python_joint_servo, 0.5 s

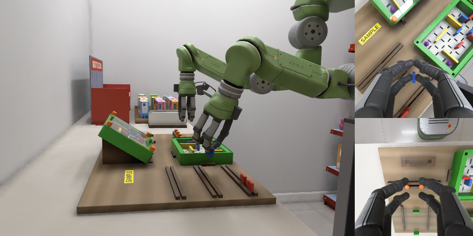R joints 12 -2 74 44 112 157 11, 527 -293 107, 0 0 -100, 0 100 0, 20, tips 18 -18 147, 18 18 147, -18 18 147, -18 -18 146. L joints 0 -26 96 38 53 -110 80, 551 117 96, 28 -31 -91, -75 -66 -1, 0, tips 18 6 146, 18 -7 146, -18 -9 147, -18 10 147. Torso joints 738. Base. Camera 749 858 277, -16 -98 -15, -99 16 2
right.servo_j([0.208, -0.035, 1.292, 0.768, 1.958, 2.735, 0.185])
right.gripper.move(0.020)
right.move_thumb(0.018, -0.018, 0.147)
right.move_index(0.018, 0.018, 0.147)
right.move_middle(-0.018, 0.018, 0.147)
right.move_ring(-0.018, -0.018, 0.146)
left.servo_j([-0.006, -0.448, 1.668, 0.656, 0.932, -1.920, 1.390])
left.gripper.move(0.000)
left.move_thumb(0.018, 0.006, 0.146)
left.move_index(0.018, -0.007, 0.146)
left.move_middle(-0.018, -0.009, 0.147)
left.move_ring(-0.018, 0.010, 0.147)
torso.move(0.738)
base.move(0.000, 0.000, 0.000)

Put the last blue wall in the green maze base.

right.servo_j([0.208, -0.032, 1.288, 0.769, 1.960, 2.733, 0.187])
left.servo_j([-0.456, -0.522, 1.680, 0.728, 0.429, -1.765, 2.381])
left.move_thumb(0.018, 0.004, 0.145)
left.move_index(0.018, -0.003, 0.145)
left.move_middle(-0.018, -0.002, 0.144)
left.move_ring(-0.018, 0.004, 0.145)
